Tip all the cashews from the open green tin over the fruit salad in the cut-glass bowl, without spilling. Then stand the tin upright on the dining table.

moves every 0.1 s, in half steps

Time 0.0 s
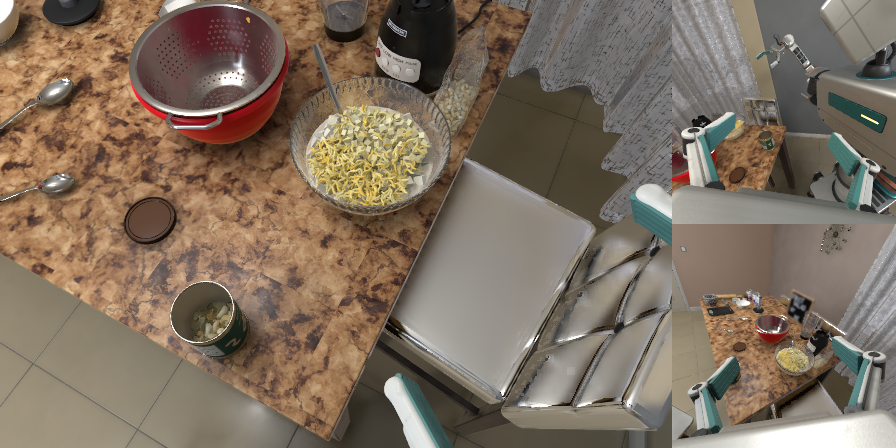C563 R523562272460533585578463551144e538611172 L342566272596524485477537410144e260627252

hold
R496506501498498500500
R491514502496498499500
R478532508492494499500
R465550512486490497500
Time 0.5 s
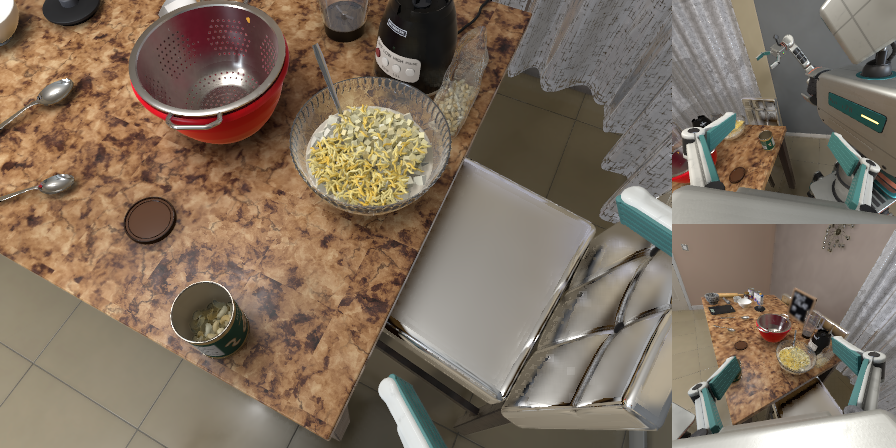C563 R522564272459535584577464553144e538611172 L342566272596524485477537410144e260627252

R450574517480482498500
R437594521474478497500
R429608524470476497500e504500511
R422614524468474496500
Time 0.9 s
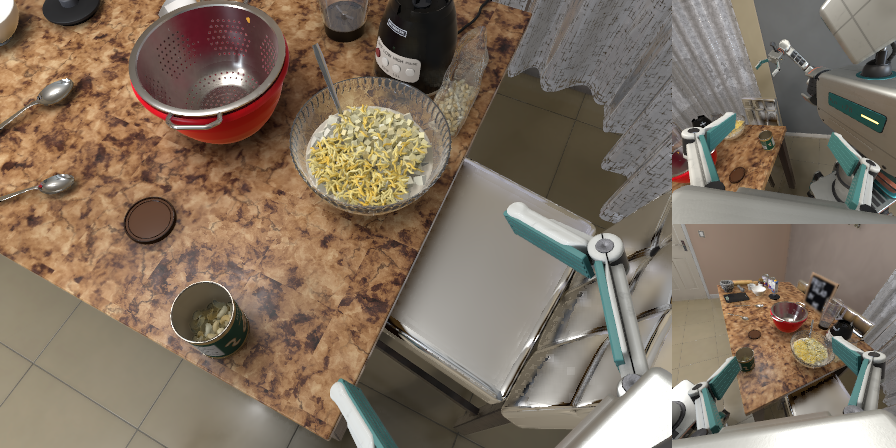C563 R512578276451546574570471565144e538611172 L342566272596524485477537410144e260627252

R420616526468474496500
R420616526470474497500
R422616526472476495500
R422614524472478495500e513486531
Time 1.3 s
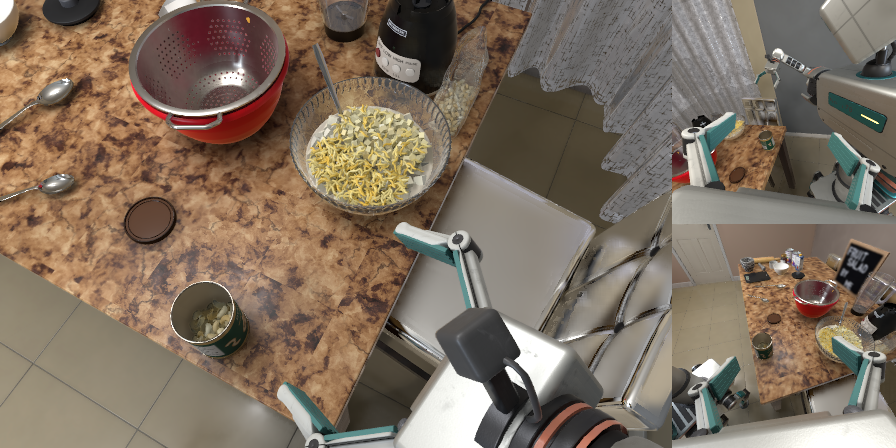C563 R499597280442559556559482579144e539609176 L342566272596524485477537410144e260627252

R422614524476480496500e513492539
R422614526478482496500
R422616526480484496500
R422614526482488497500
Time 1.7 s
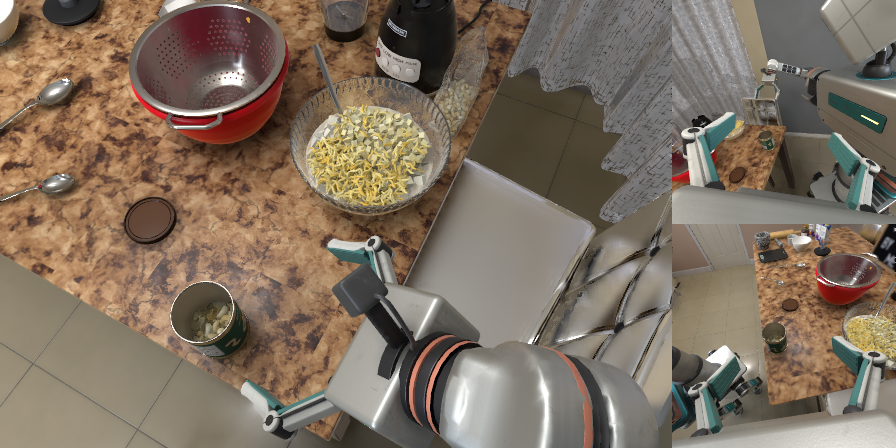C563 R486617285438567541549492587144e542608182 L342566272596524485477537410144e260627252

R422614526486490497500
R424614527488492498500e511492549
R426612527492494499500e511494553
R428608527494494499500e510494557
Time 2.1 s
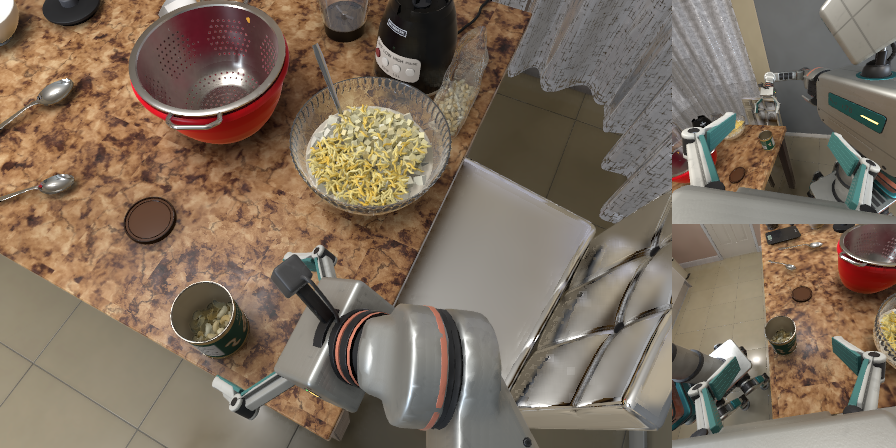C563 R473636289436570532544498590144e544605191 L342566272596524485477537410144e260627252

R436596525e506494554
R447576523
R465550514500500500500
R482528507
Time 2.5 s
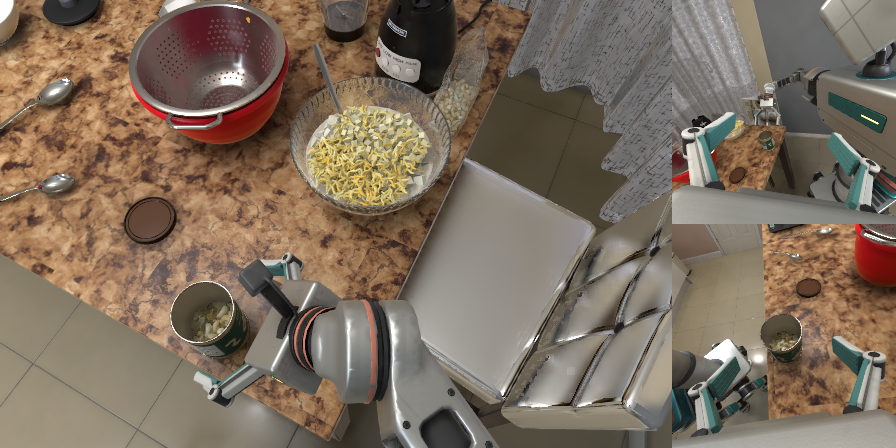C563 R463650293436571530542500591144e545604199 L342566272596524485477537410144e260627252

hold
R500502502
hold
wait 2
R498502502
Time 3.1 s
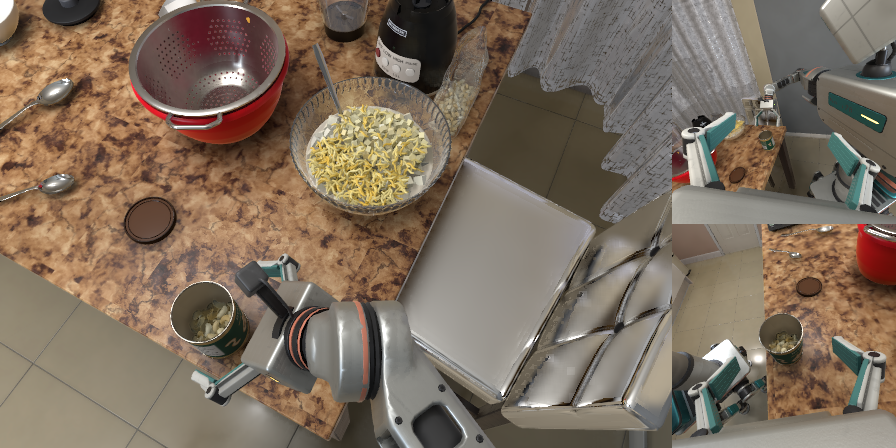C563 R462651293436571530542500591144e545604200 L342566272596524485477537410144e260627252

R491516502
R479534506
R466558510
R456574516
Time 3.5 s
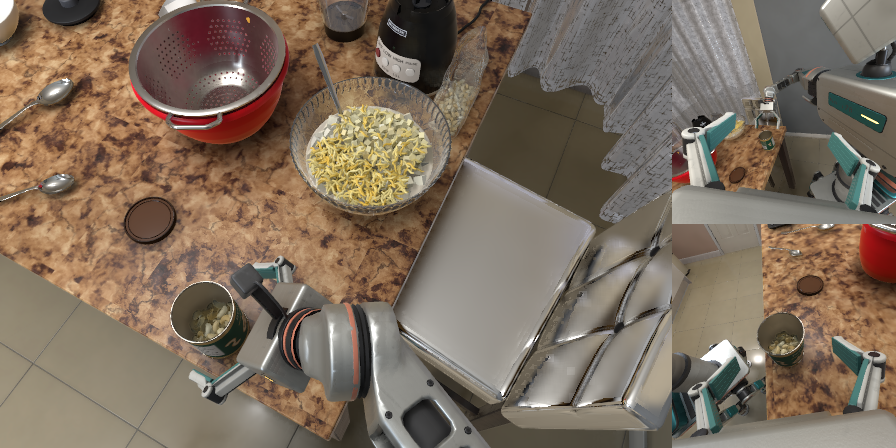C563 R460656294436571530542500591144e545603203 L342566272596524485477537410144e260627252

R452580518
R452576520
R456562518
R465550516
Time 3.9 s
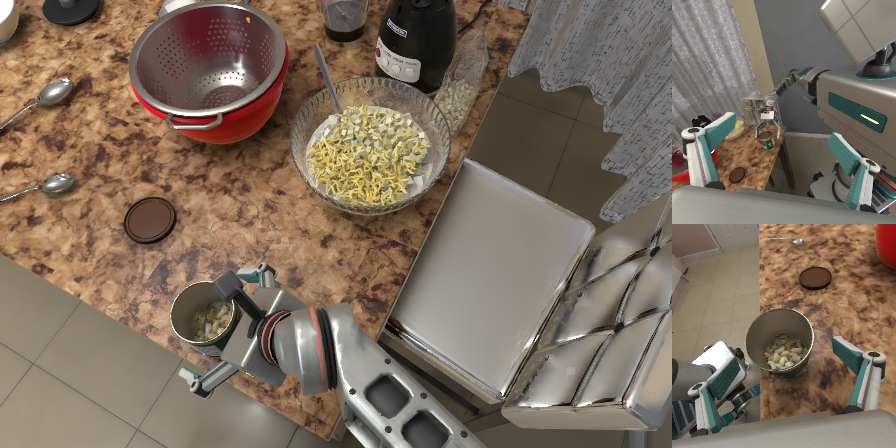C563 R452669297436571529542500591144e545602214 L342566272596524485477537410144e260627252

R473534513
R480524509
hold
hold
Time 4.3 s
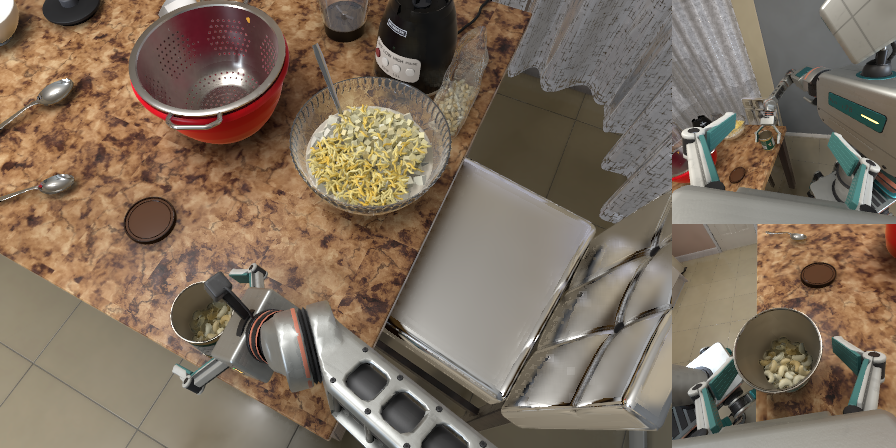C563 R448674299436571530542500591144e544602221 L342566272596524485477537410144e260627252

hold
R500500500
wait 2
R500500500500500500460
R500500500500500500460
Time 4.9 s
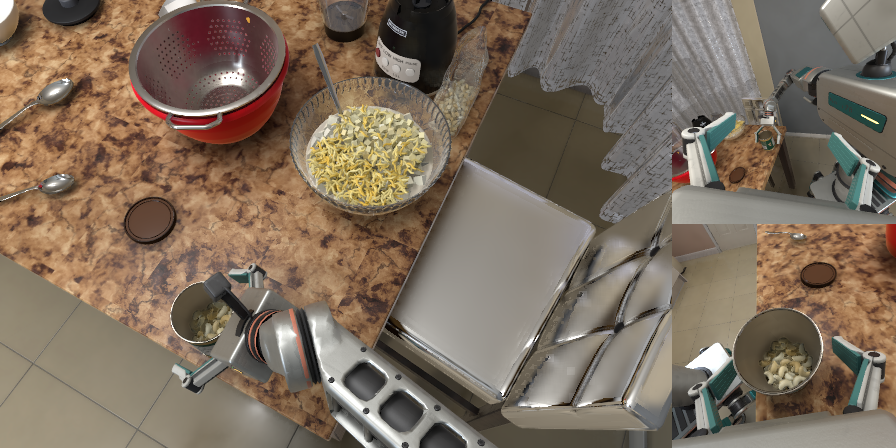C563 R448674299436571530542500591139e544602221 L342566272596524485477537410144e260627252

R500500500500500500460
R500500500500500500460
R500500500500500500471
hold
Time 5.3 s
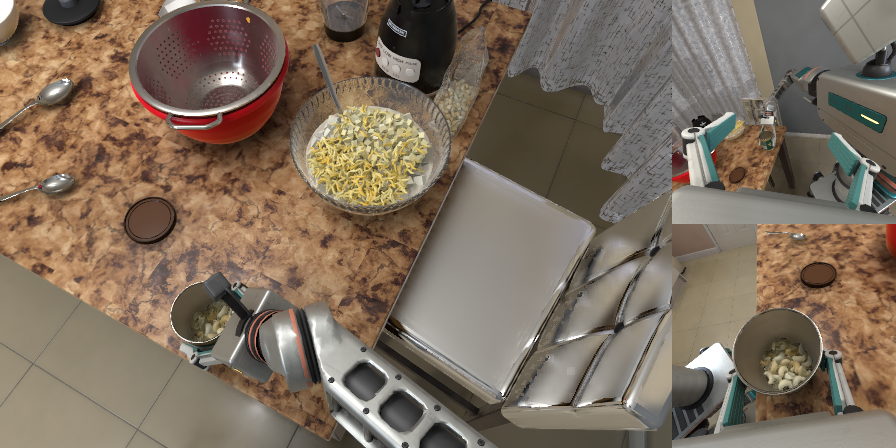C563 R448674299436571530542500591083e544602221 L342566272596524485477537410144e260627252

hold
hold
R500494500
R500484500500500500490
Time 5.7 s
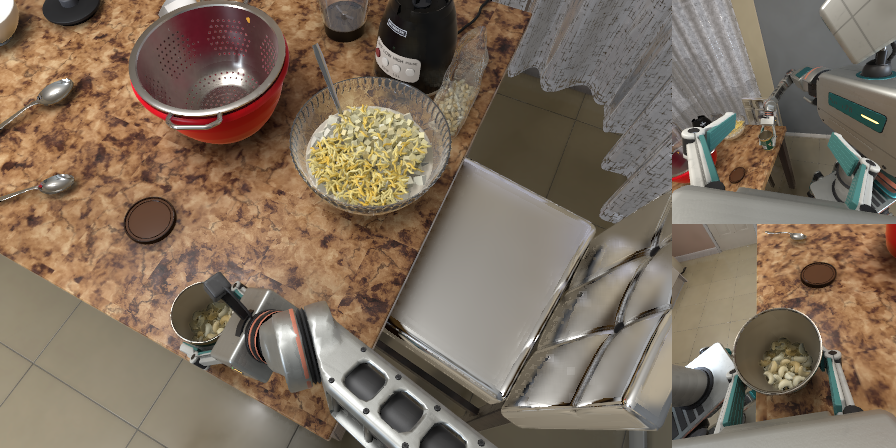C563 R448673299436571530542500591082e544602221 L342566272596524485477537410144e260627252

R502462502498502502500
R503438505495506503500
R506420511489512504500
R511412516480522509500
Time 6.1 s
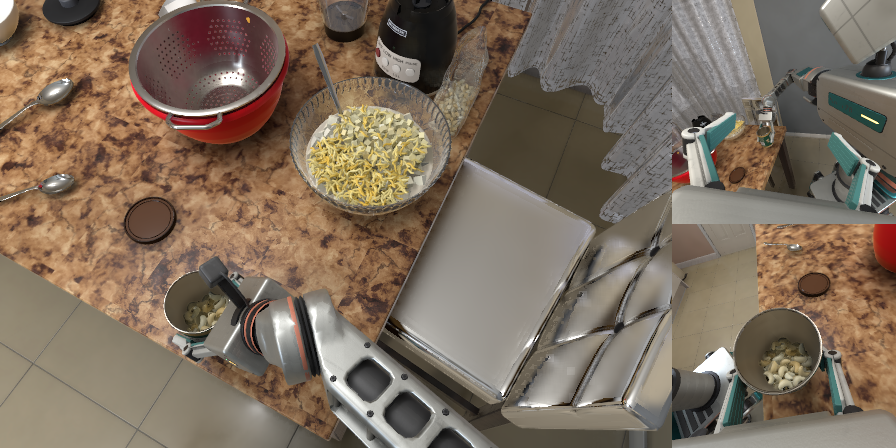C563 R448663300436571530546504589082e545602218 L342566272596524485477537410144e260627252

R514414523474528511500
R517422528469532513500e497500504
R521430532469534513500e498502512
R522438537469534513500
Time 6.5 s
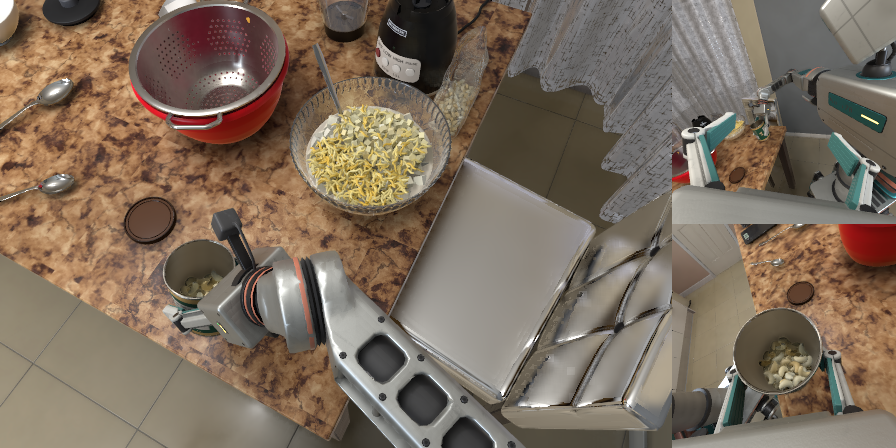C563 R451650305437572529560522576082e545601219 L342566272596524485477537410144e260627252

R527444542469534515500
R528448546469534515500
R533456551467534514500
R535460555467534512500
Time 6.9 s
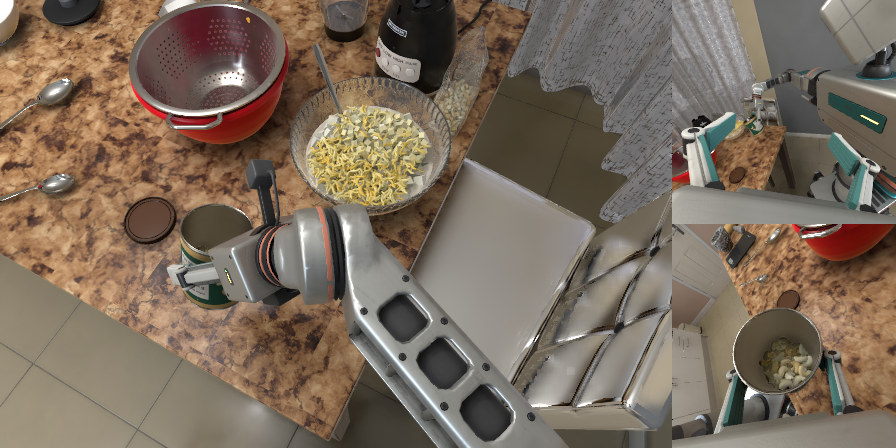C563 R456642313436572528571541557082e544600223 L342566272596524485477537410144e260627252

R536468559467534512500
R536472561469534513500
R538480562469536513500
R538484562469536513500
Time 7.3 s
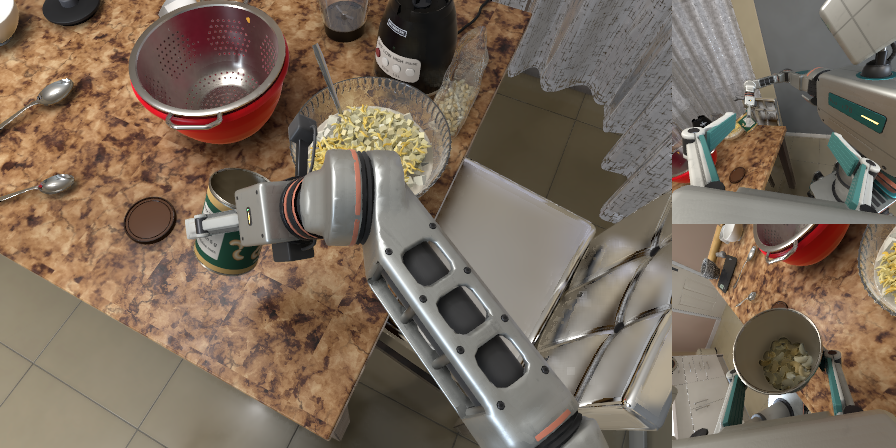C563 R463638323436572528577555533082e543599229 L342566272596524485477537410144e260627252

R538488562469534513500
R536492557472530511500
R528494546478524508500
hold
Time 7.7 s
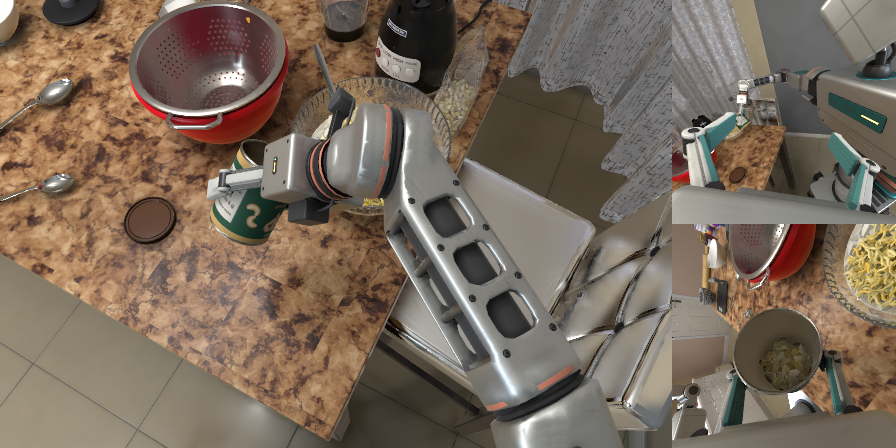C563 R468636332436572527576563511082e541597236 L342566272596524485477537410144e260627252

R506498511
R502500502500502500500
hold
hold
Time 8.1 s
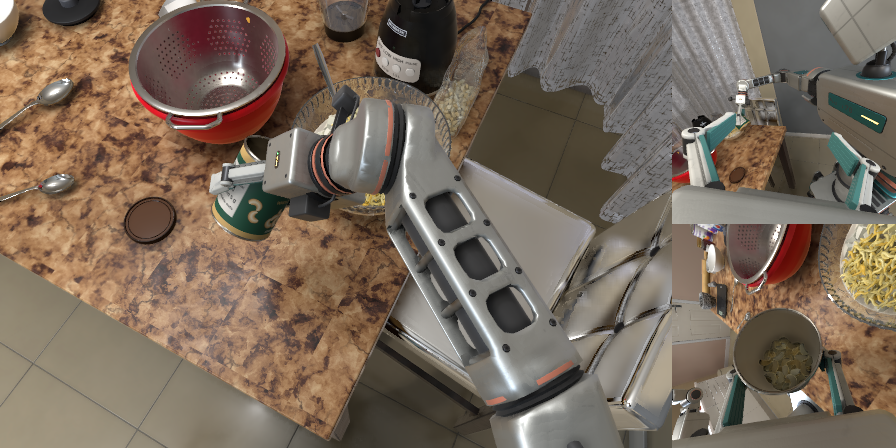C563 R469636333437572527577564510082e540597236 L342566272596524485477537410144e260627252

hold
hold
R509500516491510504500
R520500534482520507500
R531502554474528511500e483488538
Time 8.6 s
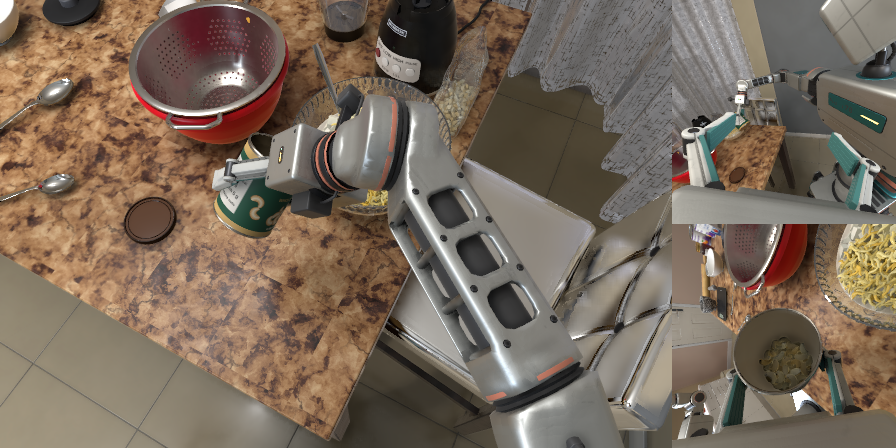C563 R470636335436572527576565504082e540597238 L342566272596524485477537410144e260627252

R535504563469532513500e480484543
R537508566467534512500
R537510566467536512500
R537514566467536512500
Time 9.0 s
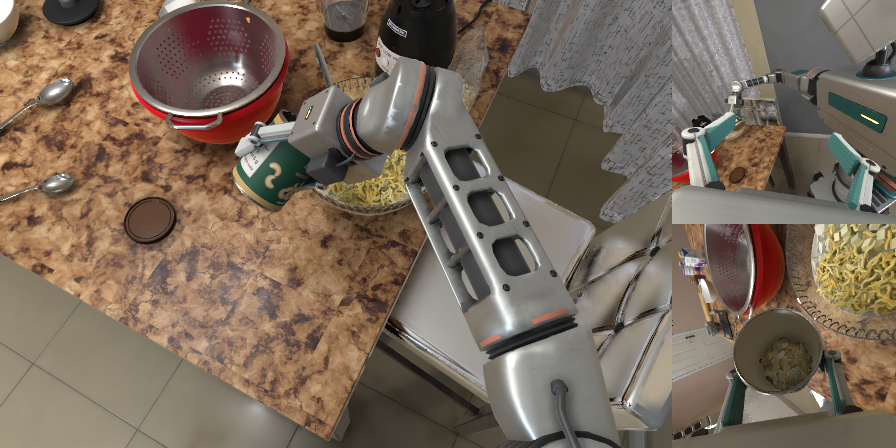C563 R476638345436572526569569477082e536594246 L342566272596524485477537410144e260627252

R534514567469536515500
R529514562472534517500
R522510555478534522500
R518508546482534529500
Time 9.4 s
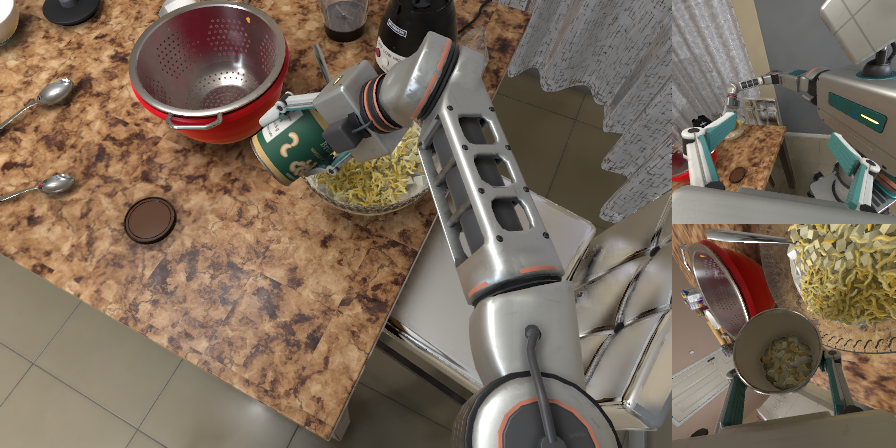C563 R481640356434570526555569453082e532594255 L342566272596524485477537410144e260627252

R517506540486534534500
R516506535487532536500
R514504533489530539500
R513504529491528539500
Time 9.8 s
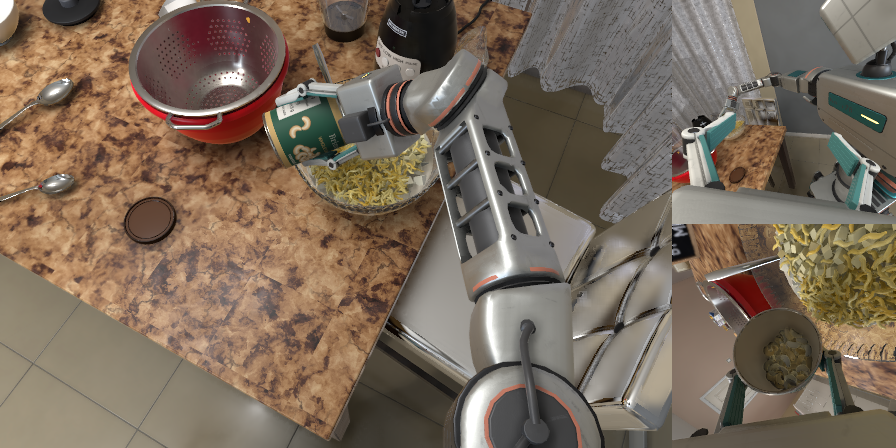C563 R484641362426559534530573439082e531598256 L342566272596524485477537410144e260627252

R513502527491526539500
R514500521493524537500
R513496519495522536500
R512494514496518532500
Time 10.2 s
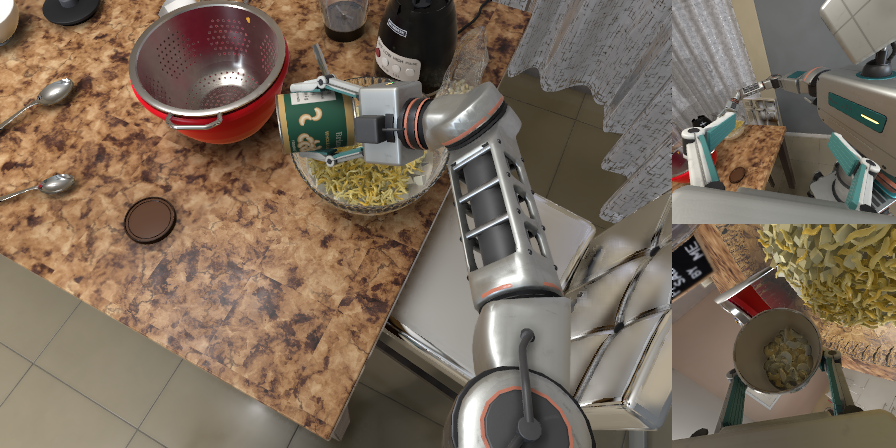C563 R486641366421543543505574433082e531602255 L342566272596524485477537410144e260627252

R512490512497516530500
R510490510497512526500
R511488508500510524500
R509488506500508520500
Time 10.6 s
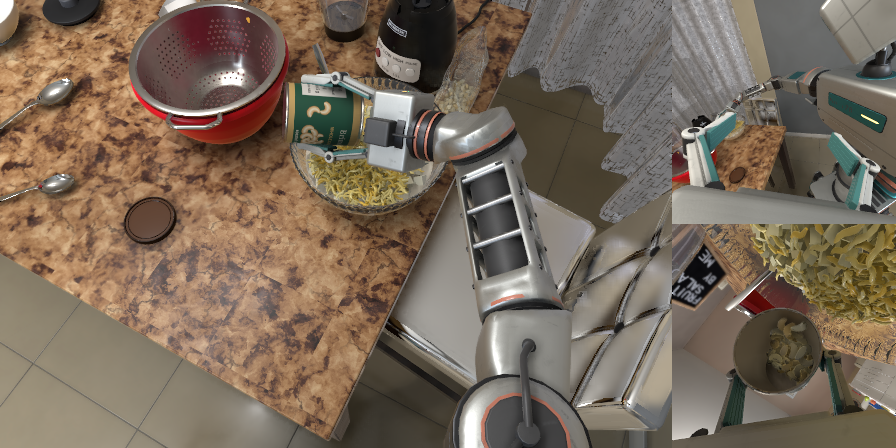C563 R488640368418531548487572432082e532605254 L342566272596524485477537410144e260627252

R511488504500508520500
R509486504501506518500
R508488503499506516500
R506486503499504514500
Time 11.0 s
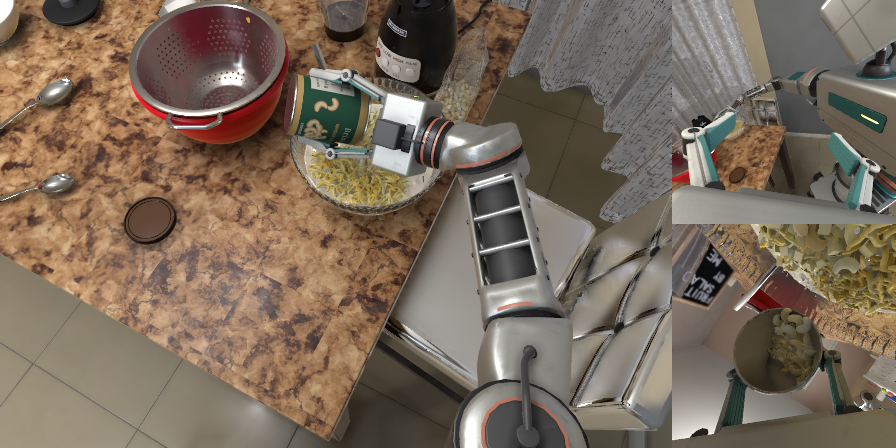C563 R489638369417522552477571433082e532606253 L342566272596524485477537410144e260627252

R506486503499504514500
R508484501501502516500
R508482501501502516500
R508482501499500516500
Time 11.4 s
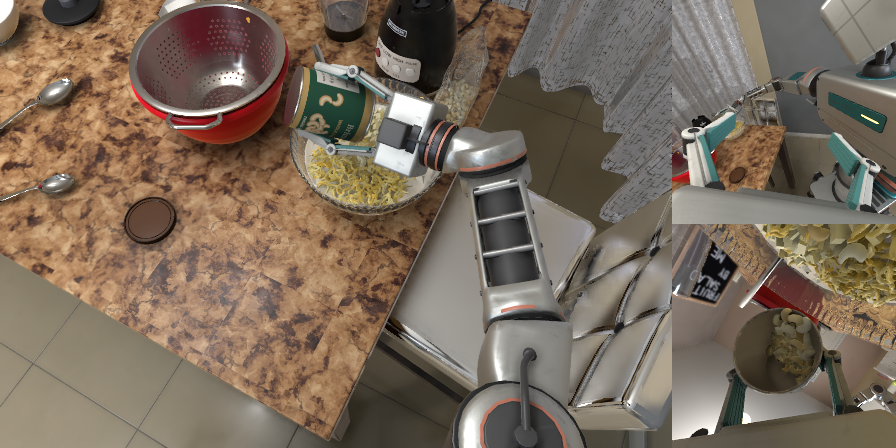C563 R490635369417515553469568434082e532607253 L342566272596524485477537410144e260627252

R508482501499500514500
R508482499499500514500
R508480499501500514500
R508480499501500516500
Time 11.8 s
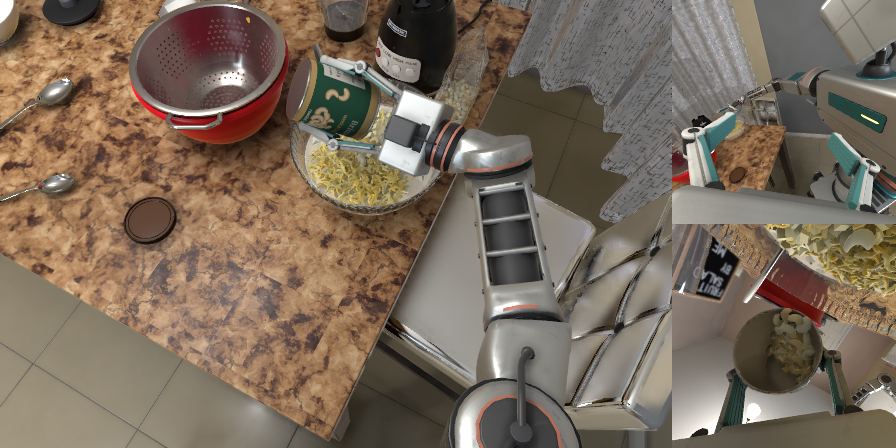C563 R492632369416508553464565433082e532608254 L342566272596524485477537410144e260627252

R508480499501500516500
R508482499499500516500
R508482499499500516500
R508482499499500516500
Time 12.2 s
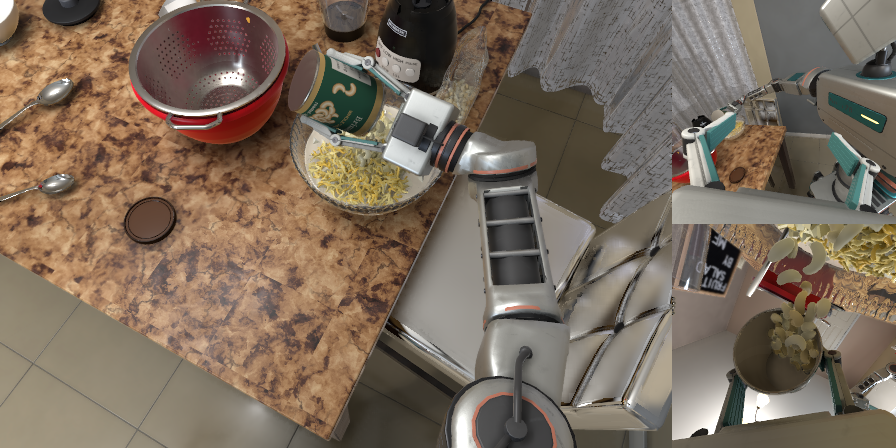C563 R493629369415500553458562433082e531610254 L342566272596524485477537410144e260627252

R508482499501500516500
R508484501501500514500e495498503
R508486501502500513500
R506490501
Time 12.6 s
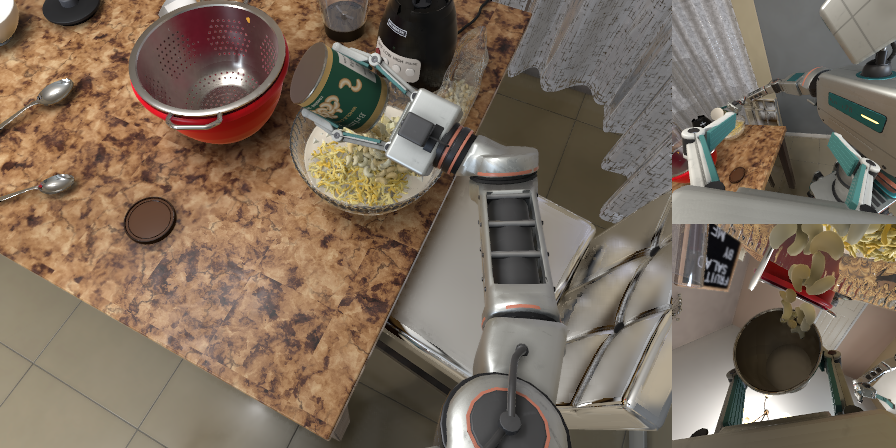C563 R495626369416492553453558434082e531610255 L342566272596524485477537410144e260627252

R504494501499500504500
hold
R500500500
hold
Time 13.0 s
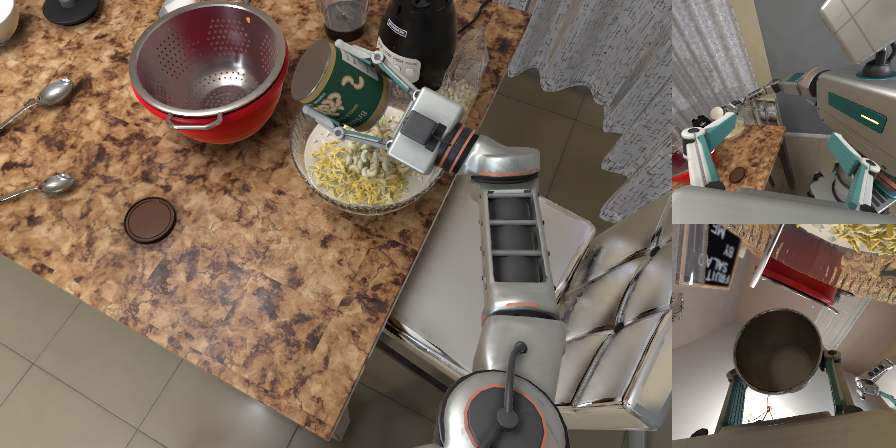C563 R495626370416491553451557434082e530610255 L342566272596524485477537410144e260627252

hold
hold
hold
hold
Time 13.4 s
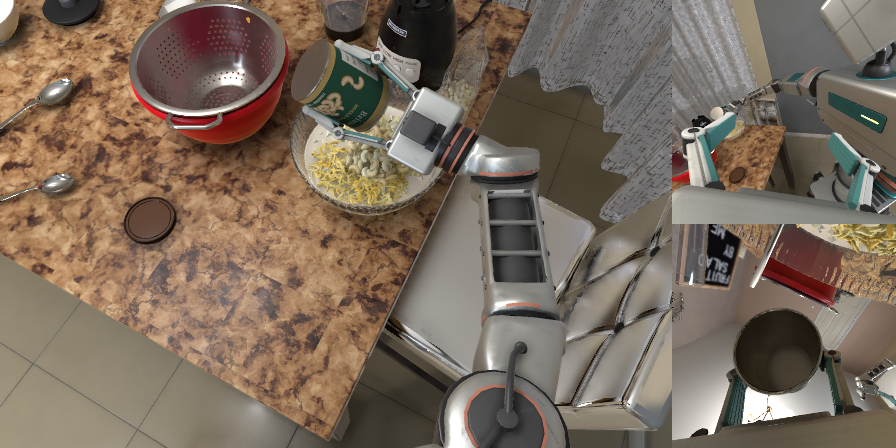C563 R495626370416491553451557434082e530610255 L342566272596524485477537410144e260627252

R492498488509496494500
R484496477519492485500
R476494463528486479500
R473492457533484474500
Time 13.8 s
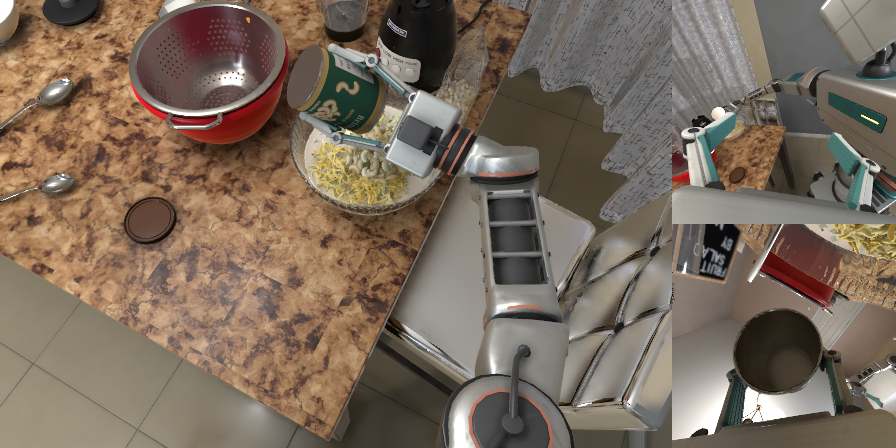C563 R493625367414492550458565437082e531609254 L342566272596524485477537410144e260627252

R470494454537482474500
R468496453538482472500
R468498453538480472500
R470500454538480472500
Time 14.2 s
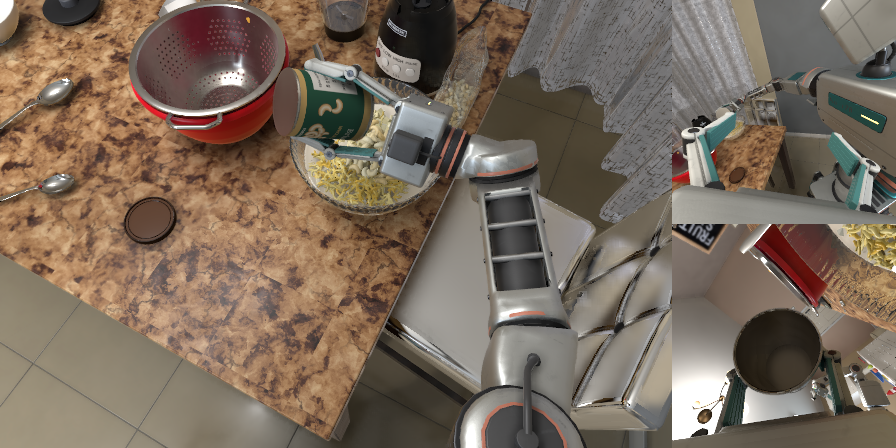C563 R488624359408497540475583450082e533608252 L342566272596524485477537410144e260627252

R470502454538480472500
R468504451538482472500
R470504452538482472500
R470506452538482472500
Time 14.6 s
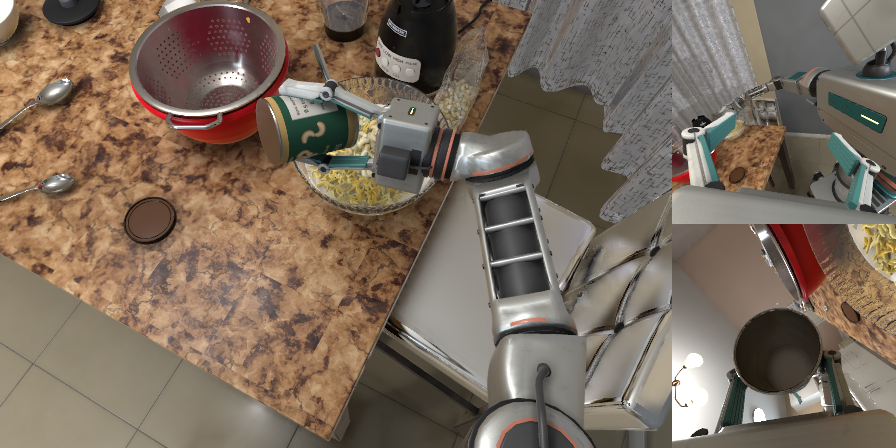C563 R483625351405504530494595468082e535606249 L342566272596524485477537410144e260627252

R470510454538482472500
R469512456538482472500
R469514456538482472500
R471514456538482470500
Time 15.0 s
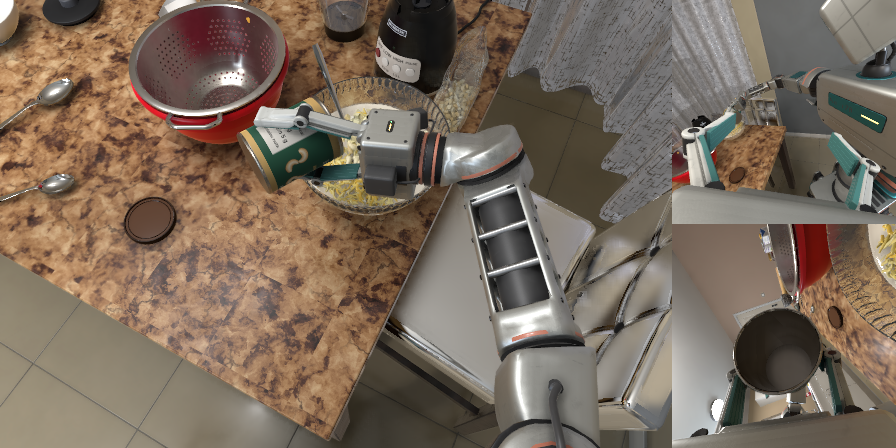C563 R478627343404514522512599490082e536605246 L342566272596524485477537410144e260627252

R471518456536482470500
R471520456536482470500
R473522457536480472500
R473524458538480472500
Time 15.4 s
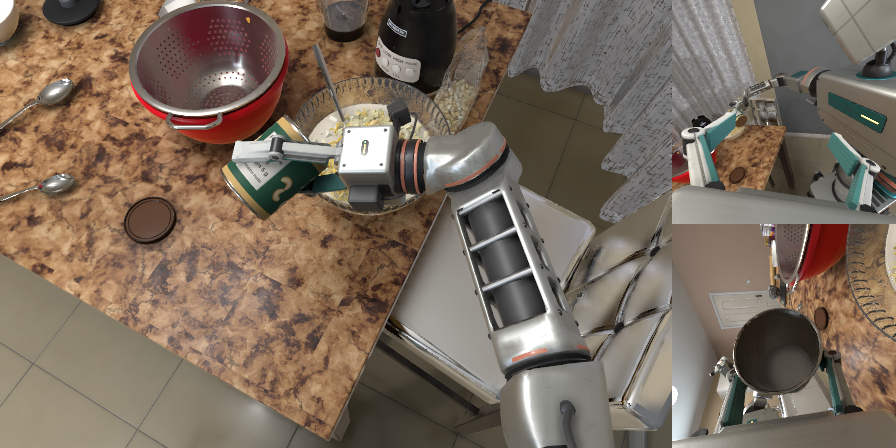C563 R473630336405527517529595513082e538603241 L342566272596524485477537410144e260627252

R475526459538480472500
R475528461538482472500
R475530461538482472500
R476532463538482472500
